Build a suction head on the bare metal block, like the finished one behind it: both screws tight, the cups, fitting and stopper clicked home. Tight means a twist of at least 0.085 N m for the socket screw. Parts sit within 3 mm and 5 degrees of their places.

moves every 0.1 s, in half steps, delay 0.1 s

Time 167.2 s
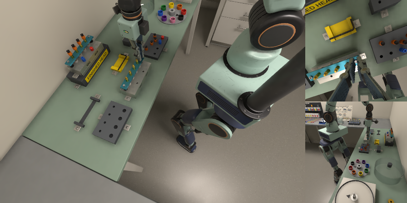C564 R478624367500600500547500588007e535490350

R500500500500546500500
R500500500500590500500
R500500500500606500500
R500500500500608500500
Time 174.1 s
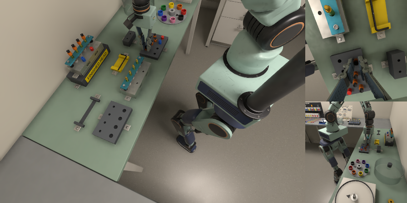C564 R483634391500600500407500538014e512506332

hold
hold
hold
R500468500e515490486
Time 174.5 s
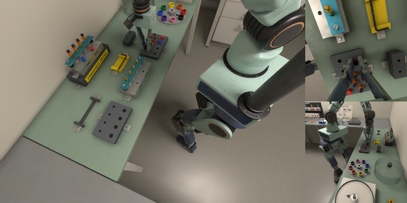C564 R483634391500600500407500538014e512506332

R499436498e531476478
R498418491e545468476
R495420482
R484444454
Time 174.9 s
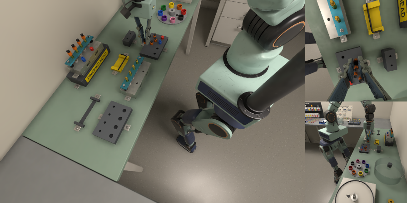C564 R483621390499600500407499538014e518501328

R474474424
R467492405
R466500396
R466502394e519506443
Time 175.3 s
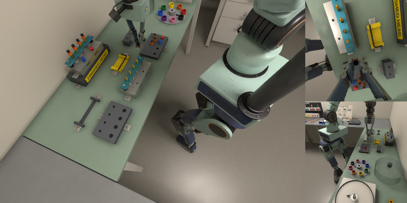C564 R477615373500600500407500538014e526498319

R466502394
R466502394
R466502396
R471502412
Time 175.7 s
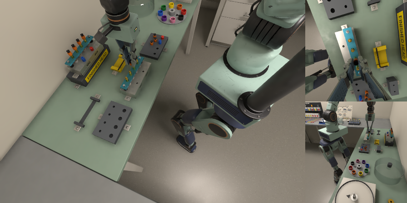C564 R470616350500600500407500538014e530500307

R479500436
R489500466
hold
hold
